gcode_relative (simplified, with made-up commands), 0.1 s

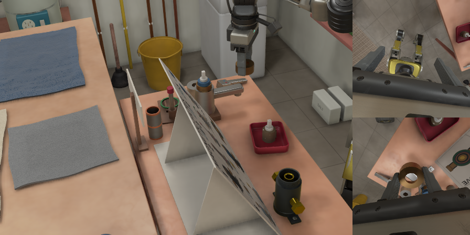R 251 -423 165, 0 0 -100, 99 16 0, 49. L 278 17 364, 0 0 -100, 0 -100 0, 110. Base. Camera 1319 50 855, -67 -45 -59, -51 86 -8

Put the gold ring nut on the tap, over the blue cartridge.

T1 G91 G1 X9.3 Y-19.8 Z8.6 A0.2 B0.0 C9.2 S38.5
